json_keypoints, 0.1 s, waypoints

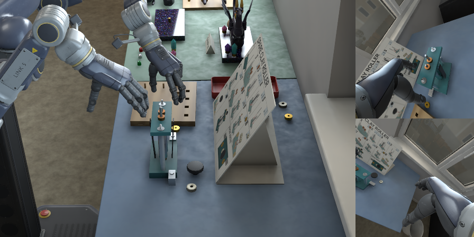R 361 -471 386, 0 0 -100, 100 0 0, 96, tips 15 -12 123, 21 106 124, 4 106 125, -13 107 122, -28 104 102. L 450 -107 193, 4 -2 -100, -71 70 -4, 87, tips 15 2 124, 24 -99 126, 6 -99 125, -10 -40 66, -22 -39 60. Base. Camera 531 -1569 1100, -3 83 -56, 100 1 -3
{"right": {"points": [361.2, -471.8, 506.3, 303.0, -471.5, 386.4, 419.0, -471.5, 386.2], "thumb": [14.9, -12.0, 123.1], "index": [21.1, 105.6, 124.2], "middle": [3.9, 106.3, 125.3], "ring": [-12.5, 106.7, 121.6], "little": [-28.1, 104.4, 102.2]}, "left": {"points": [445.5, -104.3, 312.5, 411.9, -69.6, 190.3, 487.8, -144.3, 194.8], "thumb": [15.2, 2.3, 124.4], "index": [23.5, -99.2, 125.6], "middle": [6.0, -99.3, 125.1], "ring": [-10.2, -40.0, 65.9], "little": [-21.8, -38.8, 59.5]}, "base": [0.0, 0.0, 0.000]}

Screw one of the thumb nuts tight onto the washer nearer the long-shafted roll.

{"right": {"points": [360.9, -471.2, 506.3, 302.8, -471.1, 386.4, 418.8, -471.2, 386.3]}, "left": {"points": [452.0, -89.2, 311.6, 423.2, -60.5, 189.9, 488.0, -124.3, 193.5], "thumb": [15.2, -6.0, 124.7], "index": [23.6, -91.2, 124.8], "middle": [6.0, -91.4, 125.1], "ring": [-10.2, -39.9, 65.8], "little": [-21.5, -38.8, 59.5]}, "base": [-0.5, 0.2, 0.000]}
